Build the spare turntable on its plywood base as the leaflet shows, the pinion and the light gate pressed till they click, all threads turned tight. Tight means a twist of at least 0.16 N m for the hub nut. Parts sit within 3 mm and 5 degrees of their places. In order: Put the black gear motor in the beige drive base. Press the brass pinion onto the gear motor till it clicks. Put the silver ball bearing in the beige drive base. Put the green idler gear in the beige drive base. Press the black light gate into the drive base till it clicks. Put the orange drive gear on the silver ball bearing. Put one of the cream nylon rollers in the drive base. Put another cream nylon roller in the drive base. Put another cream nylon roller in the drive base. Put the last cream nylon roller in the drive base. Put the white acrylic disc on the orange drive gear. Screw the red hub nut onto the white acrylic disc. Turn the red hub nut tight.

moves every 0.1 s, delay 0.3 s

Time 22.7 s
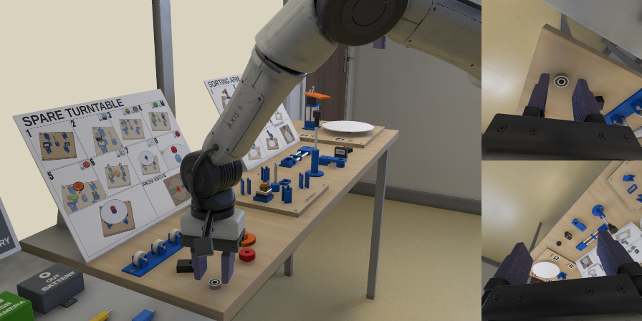C517 R599510550500600500406500465094e679476539 L485596415500600500403500525036e528486387

L501508500
hold
L500500500
L500500501500500500473
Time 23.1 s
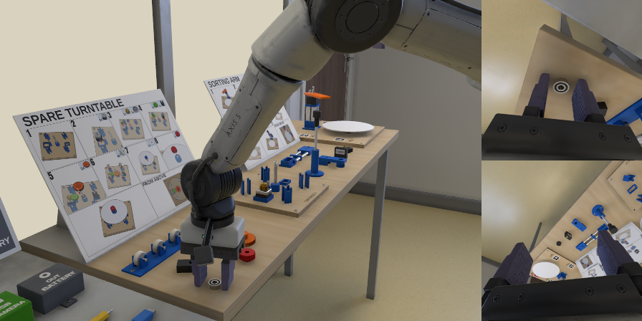C517 R599510550500600500406500465094e679476539 L485600416500600500403500525036e527489389

hold
L500500500
hold
hold
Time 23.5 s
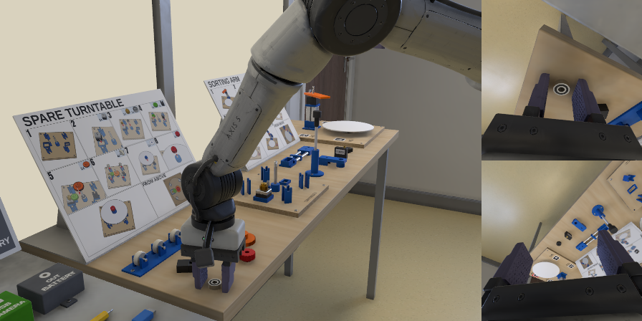C517 R599510550500600500406500465094e679476539 L485600416500600500403500525035e527489389

hold
hold
L500490500
L500474500
L500459502
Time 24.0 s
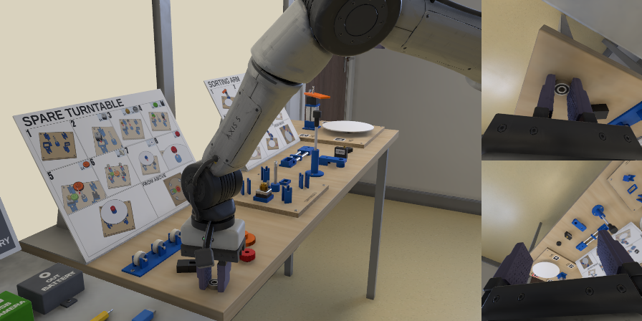C517 R599510550500600500406500465094e679476539 L485600415500600500403500525021e527489389

L501451505
L505452516e515468500
L510459530e511472508
L513473543
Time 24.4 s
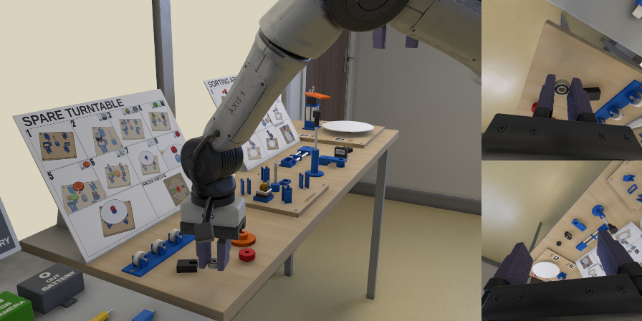C517 R599510550500600500406500465094e679476539 L485588416500600500403500525021e530482387

L515486550
L516496553
L516500554e489502525
L516500554
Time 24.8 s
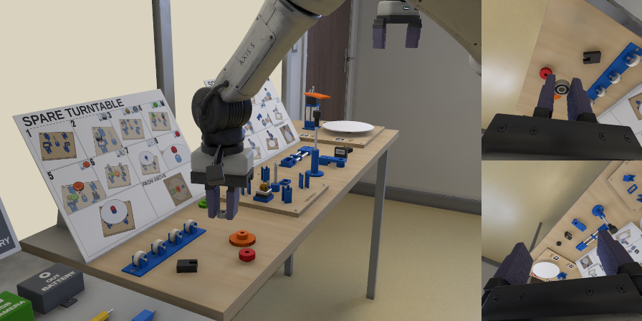C517 R599510550500600500406500465094e679476539 L490573430500600500403500525021e534471390

L516500554
L517500554e488509527
L517500553e489508531
L516500554e490507534
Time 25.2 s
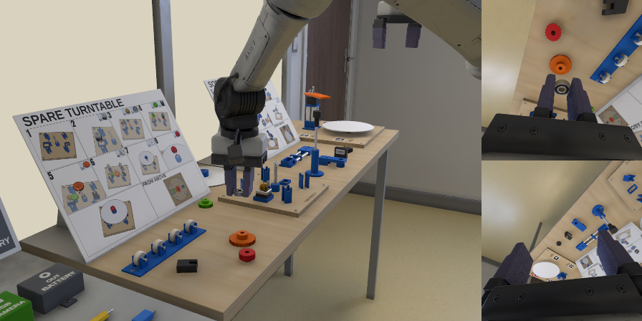C517 R599510550500600500406500465094e679476539 L497572453500600500403500525021e530471400

L516500554e492506538
L515499554e496503543
L516499554e500500547
L516500554e503499549
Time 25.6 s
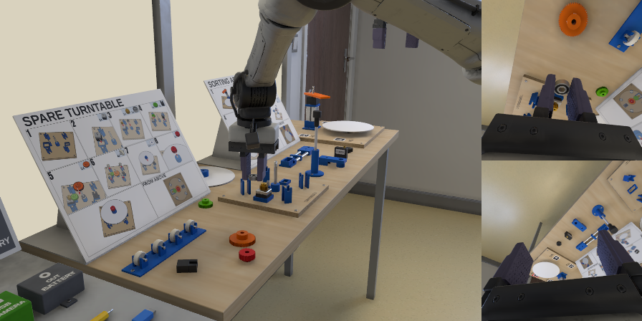C517 R599510550500600500406500465094e679476539 L504573475500600499403500525021e526475413

L516500554
L516499554
L516499554
L514504546
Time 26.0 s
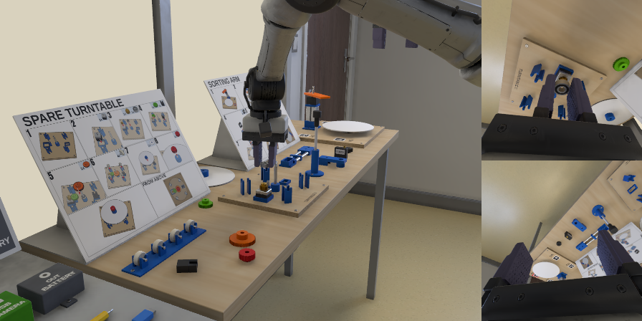C517 R599510550500600500406500465094e679476539 L512573498500600499403500525021e526475433

L510511532
L505511517
hold
L499500501
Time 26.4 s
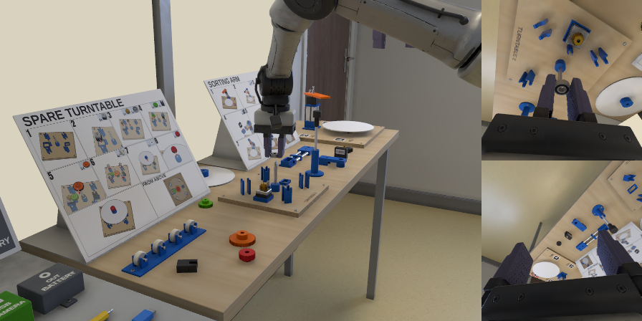C517 R599510550500600500406500465094e679476539 L519574518500600499403500525021e529478453

hold
hold
hold
hold
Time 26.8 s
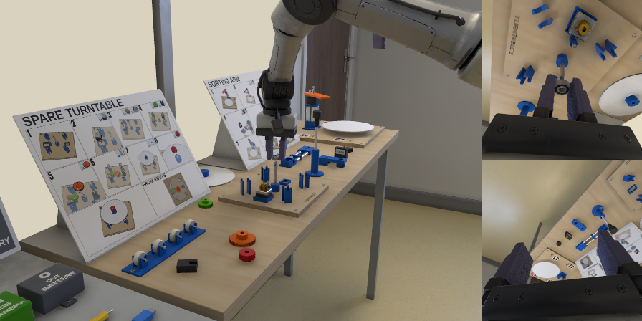C517 R599510550500600500406500465094e679476539 L519576521500600500403500525021e530480458

L500502500
L500505501
L500506501
L500505501
L500505500
